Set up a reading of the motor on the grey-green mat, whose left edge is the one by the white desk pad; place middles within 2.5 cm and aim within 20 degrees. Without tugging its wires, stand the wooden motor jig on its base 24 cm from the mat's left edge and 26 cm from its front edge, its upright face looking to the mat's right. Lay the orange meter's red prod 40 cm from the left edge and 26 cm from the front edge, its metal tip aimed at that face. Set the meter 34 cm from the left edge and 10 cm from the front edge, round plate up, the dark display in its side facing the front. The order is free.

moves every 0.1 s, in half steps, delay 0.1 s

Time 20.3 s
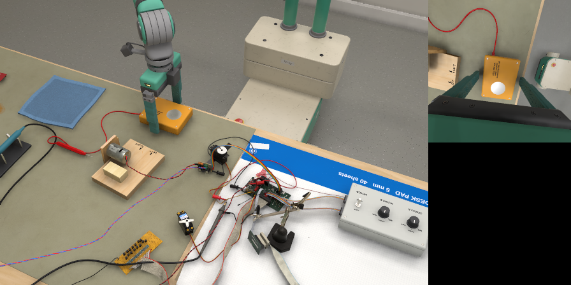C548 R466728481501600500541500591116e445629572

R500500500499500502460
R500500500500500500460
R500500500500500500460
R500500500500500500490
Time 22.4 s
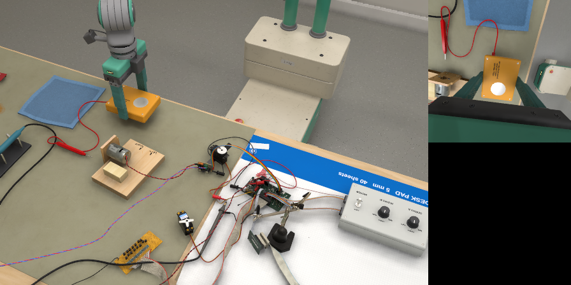C548 R442721484501600500541500591089e442625578

R491534501
R496522501500500500523
R498510499
R500504500
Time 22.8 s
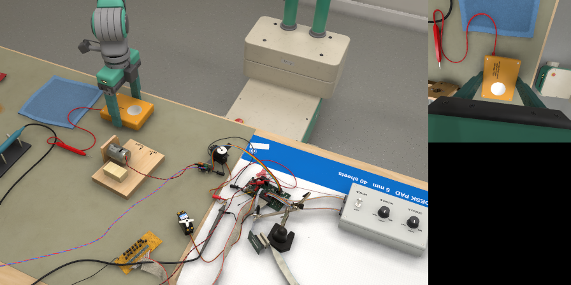C548 R438728485501600500541500591112e444630578

hold
hold
hold
hold
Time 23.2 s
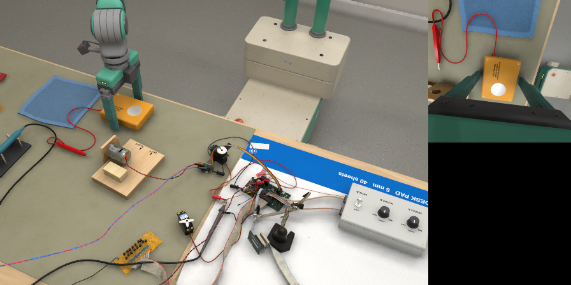C548 R438728484501600500541500591112e443630577

hold
R503498503
R504498499
R503500499
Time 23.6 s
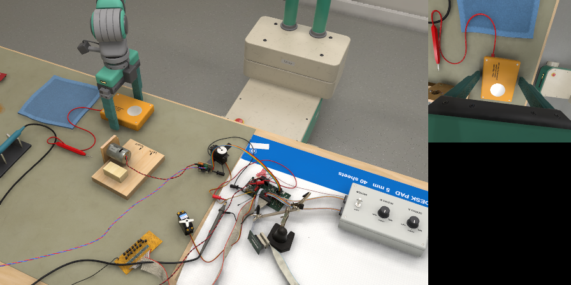C548 R438728485501600500541500591112e443630578

hold
R501500498
R501496498
R500484500
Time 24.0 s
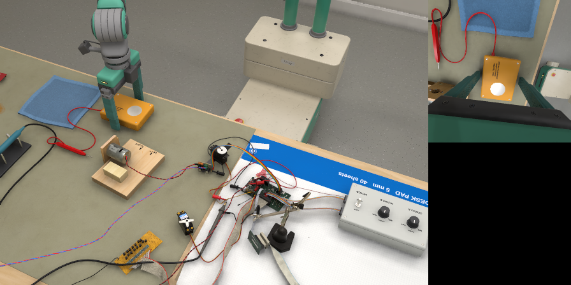C548 R439728485501600500541500591112e443630578

R499466502499500502516
R499440504e491458508
R501418504e490446509
R508406513e489444520
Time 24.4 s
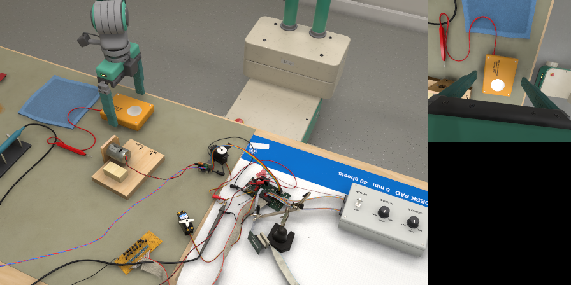C548 R439721485500600499541501591128e442625579

R512404525e490444530
R512408532501500498500e490446535
R514420532
R512440527
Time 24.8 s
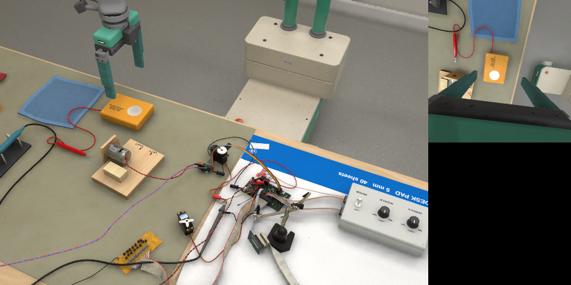C548 R441698490500600499541501591128e440610588

R511460518
R504482508
R499494502
R497500501
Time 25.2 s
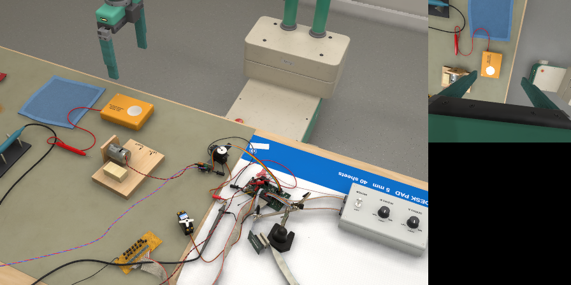C548 R443690494500600499541501591128e439608590

hold
hold
hold
R501500498
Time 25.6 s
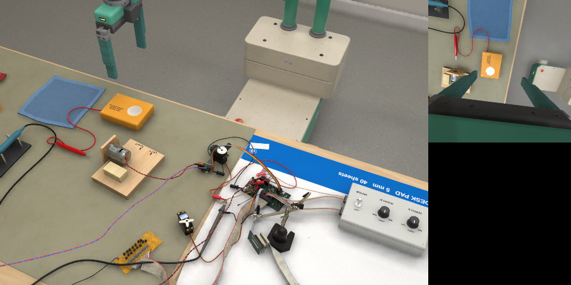C548 R443690494500600500541500591128e439608590

hold
R500500500
R501500496
R503500497
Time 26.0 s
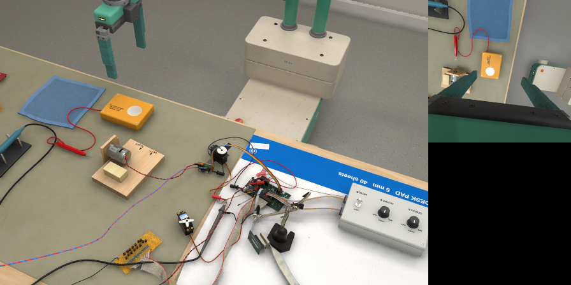C548 R442690494500600500541500591128e439608591

R503500497
hold
hold
hold
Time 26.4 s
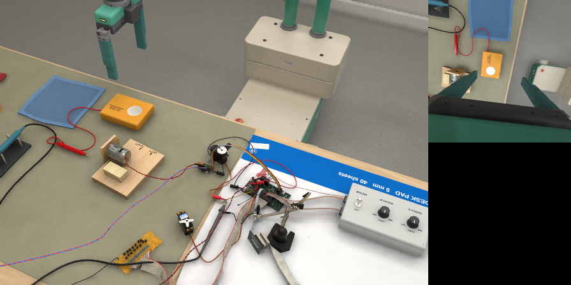C548 R443690493500600500541500591128e439608590

hold
hold
hold
hold
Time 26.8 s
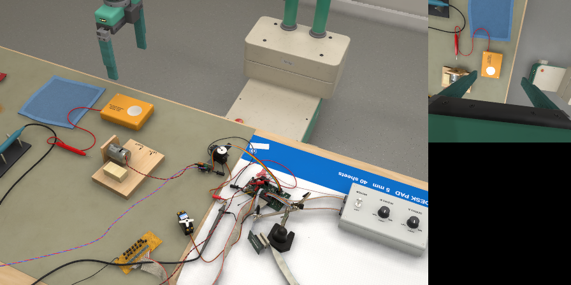C548 R443690493500600500541500591128e439608590

hold
hold
hold
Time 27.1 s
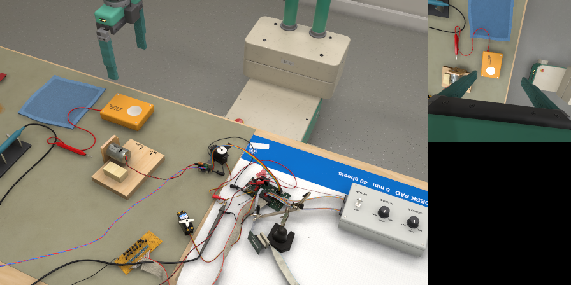C548 R443690493500600500541500591128e439608590

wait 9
R499500502
R497500503
hold
hold
R500498500
hold
R500500500
R503500499
R503500499
R501500496
R501500498
done
